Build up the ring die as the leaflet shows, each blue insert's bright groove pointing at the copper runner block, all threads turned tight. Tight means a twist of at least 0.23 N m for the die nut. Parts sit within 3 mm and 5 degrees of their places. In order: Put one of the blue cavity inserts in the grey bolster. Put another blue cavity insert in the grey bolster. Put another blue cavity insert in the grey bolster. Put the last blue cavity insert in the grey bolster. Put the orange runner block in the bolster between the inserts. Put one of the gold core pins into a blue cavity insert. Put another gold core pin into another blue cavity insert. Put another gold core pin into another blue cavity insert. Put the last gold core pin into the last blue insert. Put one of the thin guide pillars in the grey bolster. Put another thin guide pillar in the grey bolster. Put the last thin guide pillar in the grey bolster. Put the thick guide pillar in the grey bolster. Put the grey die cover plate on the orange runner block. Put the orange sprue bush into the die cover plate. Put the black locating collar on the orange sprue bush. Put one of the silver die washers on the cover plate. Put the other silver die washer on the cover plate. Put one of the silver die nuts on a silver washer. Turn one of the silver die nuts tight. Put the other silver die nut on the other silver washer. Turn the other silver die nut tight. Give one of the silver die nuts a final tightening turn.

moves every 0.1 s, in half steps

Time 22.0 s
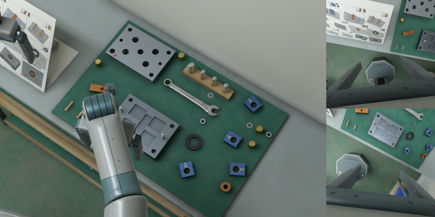C566 R461841372500600500596500473128e477768288 L383838445500600500596500473128e298782441

R497498498 L497498498
R497494498 L497494498
R497484498e501488506 L497486498e504490500
R498470499e501472506 L498472499e504476500
R498456499e502456504 L498456499e504460500
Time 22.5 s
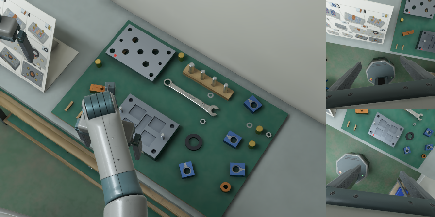C566 R461840372500600500596500473128e477766288 L383837445500600500596500473128e298781441

R497442498e500446504 L497442498e506448499
R497434498e498442503 L497434498e504442498
R497432498e498442503 L497432498e505442496
R497440498e500446504 L497442498e506448499
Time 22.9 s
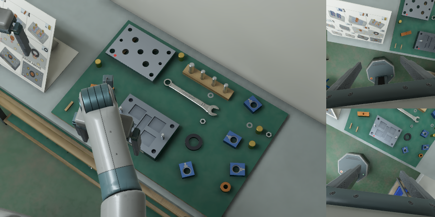C566 R461829372500600500596500473128e477757288 L383826445500600500596500473128e298771441

R498446499e501448503 L497446498e504452500
R498446499e501448503 L497448498e504452500
R498446499e501448503 L497446498e504450500
R497444498e501448503 L497444498e504450500
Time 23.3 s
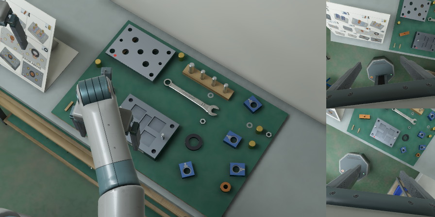C566 R461820372500600500596500473128e476748288 L383817445500600500596500473128e298762441

R497446498e502448504 L497444498e504450500
R497446498e502448504 L497446498e504450500
R497446498e501448506 L498448499e504450500
R497446498e501448506 L498448499e504450500
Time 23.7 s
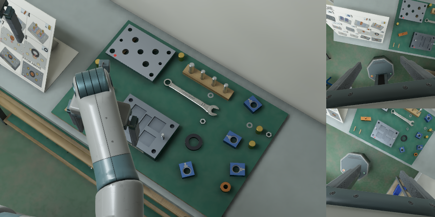C566 R461811372500600500596500473128e477739288 L383808445500600500596500473128e298753441

R497446498e501446506 L497446498e504450500
R497448498e502448504 L497448498e504450500
R497458498e504452505 L497458498e503456502
R497470498e504466505 L497472498e503470502
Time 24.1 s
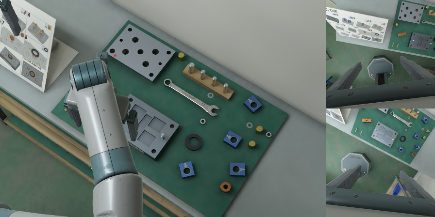C566 R461803372500600500596500473128e477730288 L383800445500600500596500473128e298745441

hold
hold
hold
hold
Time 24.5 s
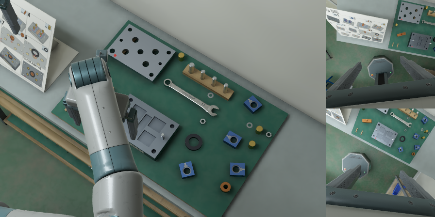C566 R461801372500600500596500473128e477728288 L383799445500600500596500473128e298743441

hold
hold
hold
B503496497
B510488490
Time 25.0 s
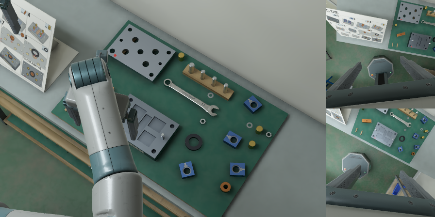C566 R462800371500600500596500472128e478728288 L384798445500600500596500472128e299743441

B517478483
B524470477
B530462471
B534456466
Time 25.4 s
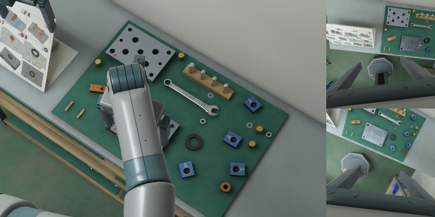C566 R483801368500600500594500465128e490728284 L412799447500600500594500465128e323743448

B537451462
B538449460
B539448460
B538449461
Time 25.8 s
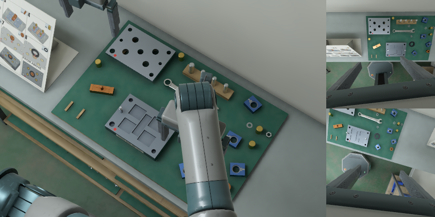C566 R512801359500600500589500455128e512728273 L449798445500600500589500455128e365742457

R494496498 B536452462
B533457466
B529463471
B523471477
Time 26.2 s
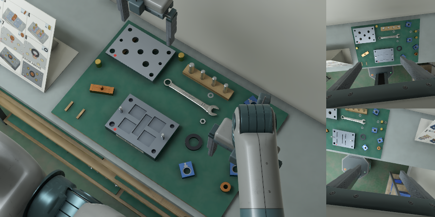C566 R541801346499600500584501445128e529728262 L488799439499600500584501445128e402742460

B516479483
B509488490
hold
hold
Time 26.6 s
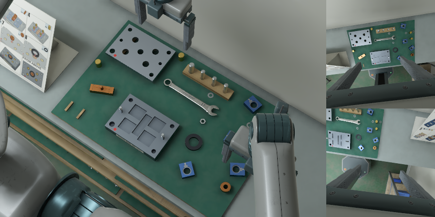C566 R546801343500600500582501443128e534728258 L495798436500600500582500443128e414742461

hold
hold
hold
hold
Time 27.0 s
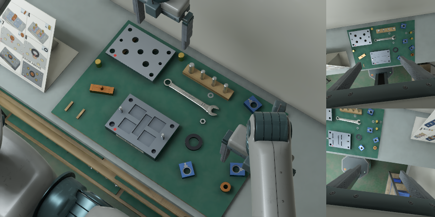C566 R546801343500600500582500443128e534728258 L495798437500600500583500443128e414743460

hold
hold
hold
hold
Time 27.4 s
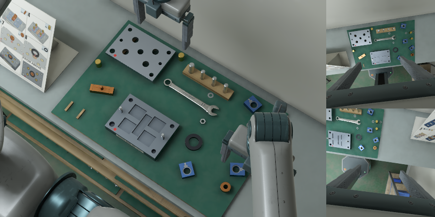C566 R546801343500600500582500443128e534728258 L495798437500600500582500443128e414742460

hold
hold
hold
E507504
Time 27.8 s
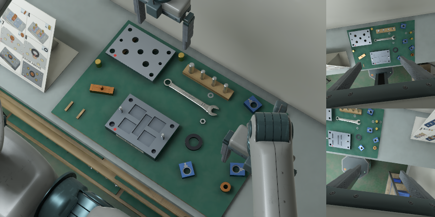C566 R546801343500600500582500443128e534728258 L495798437500600500583500443128e414742460

E529517
E562535
E593553
E610563
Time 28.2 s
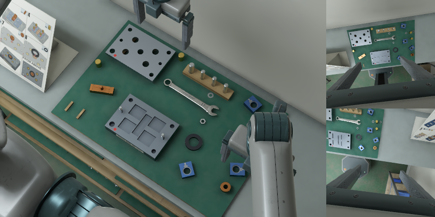C566 R546801343500600500582500443128e534728258 L495798437500600500583500443128e414742460

E608562
E588550
E554531
hold
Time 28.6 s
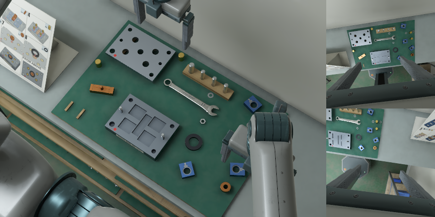C566 R546801343500600500582500443128e534728258 L495798437500600500582500443128e414742460

hold
hold
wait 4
R497500497
R501508494500502500500
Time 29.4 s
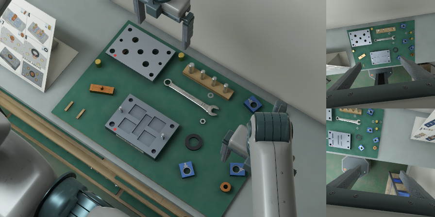C566 R546801343500600500582500443128e534728258 L495798437500600500582500443128e414742460

R505522488500504500500
R508536481498506501500e518540490
R511550476498506501500e524558488
R511566473497508503500e527570486
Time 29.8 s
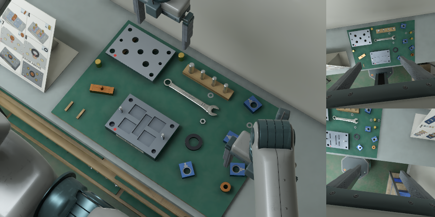C566 R548806340499600500581501441128e536734256 L495798437500600500582500443128e414742460

R511580473496508501500e530580486
R510592474496508501500e531592487
R504602476496508501500e532604489
R496610483494508502500e535616495
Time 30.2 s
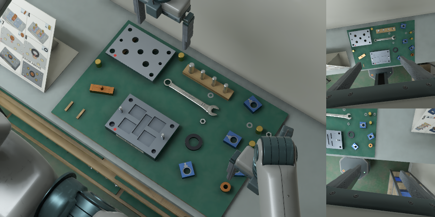C566 R550822336498600498578500437128e541749253 L495798437500600500582500443128e414743460

R488618489e533622502
R480622498496504501500e532632510
R471624508e530640517
R462620520498500501500e526644528
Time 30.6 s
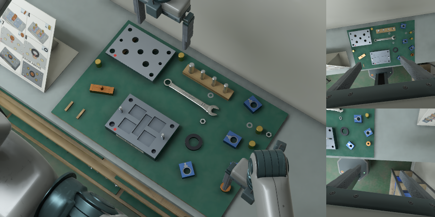C566 R548840335496600496576500435128e546769254 L495798437500600500582500443128e414742460

R454616530498498501500e523644541
R448608538500496500500e517640546
R444600548502494496500e514628555
R439588552502492496500
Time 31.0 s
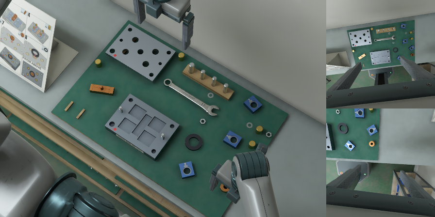C566 R540862341496600495577500436128e549792260 L495798437500600500582500443128e414742460

R439576555505492496500
R441564554505492496500e501598558
R444554551507492496500e499578555
R448542547506492498500e499566552
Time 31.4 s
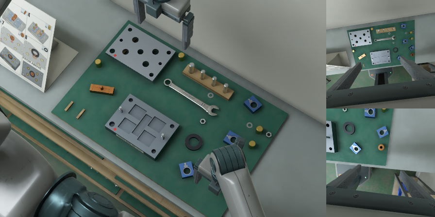C566 R532873350498600496580499440128e550809270 L495798437500600500582500443128e414742460

R456532541506494498500e497554547
R463522533e498542538
R473516524503496497500
R483508514
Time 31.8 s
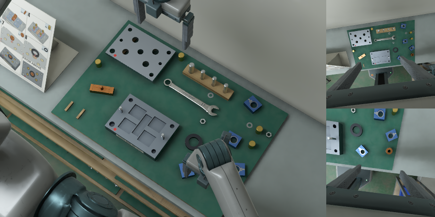C566 R525879357499600499582500442128e550817277 L495798437500600500582500443128e414742460

R491502505502498499500
hold
hold
R497498500
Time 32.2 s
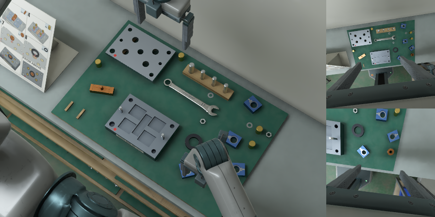C566 R524880358500600500582500443128e550818277 L495798437500600500582500443128e414742460

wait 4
R494496499
hold
hold
hold
R512510511500500500460
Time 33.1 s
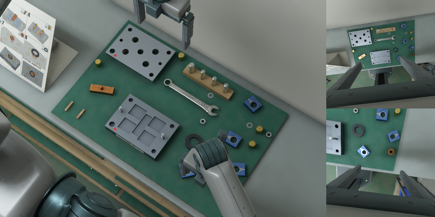C566 R524879358500600500582500443128e550818278 L495798437500600500582500443128e414742460

R530524524502496499460
R553540542502480499460
R567552554500462500469
R576558562500448500500
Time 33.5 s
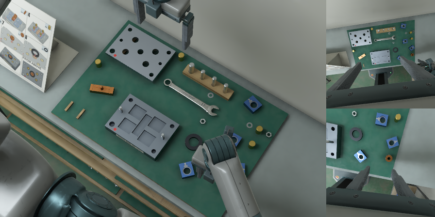C566 R531885364500600500587500451064e550821281 L495798437500600500583500444128e414742460

R578560563502440499500
R578562563502438499500
R575560560502442499500
R562552550502460499500
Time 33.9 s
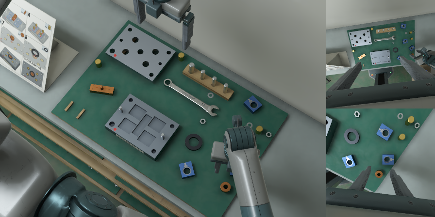C566 R545896374499600500599501484064e550826289 L495798437500600500582500443128e414742460

R546540537502476499500
R526524522
hold
hold
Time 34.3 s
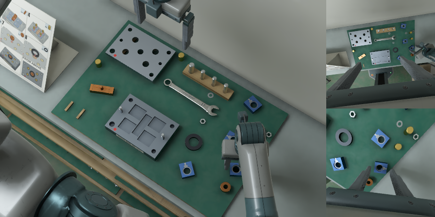C566 R551902379499600500600501494064e549828294 L495798437500600500582500443128e414742460

hold
hold
hold
R496514501
